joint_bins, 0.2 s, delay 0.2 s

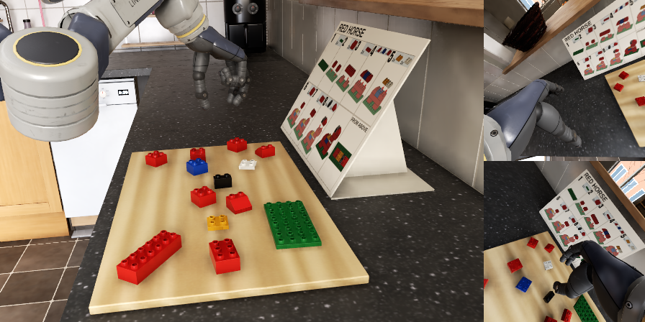R joints 41 69 -73 97 48 -79 36, 556 -143 1059, -1 -1 -100, 98 21 -1, 44, tips 15 17 124, 24 75 126, 6 76 125, -10 40 66, -21 39 60. L joints 37 93 -60 96 64 -98 51, 536 147 1218, 0 0 -100, -100 0 0, 96, tips 15 12 123, 21 -106 124, 4 -106 125, -13 -107 122, -28 -104 102. Torso joints 659. Base. Camera 286 -906 1253, 35 86 -36, 92 -39 -3

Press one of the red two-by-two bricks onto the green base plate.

102 124 124 95 124 150 119 111 128 128 128 128 129 128 128 128 128 128 128 128 127 128 128 128 127 127 129 127 129 128 255 128 128 128 128 128 128 128 128 128 128 128 128 128 128 128 130 128 128 128
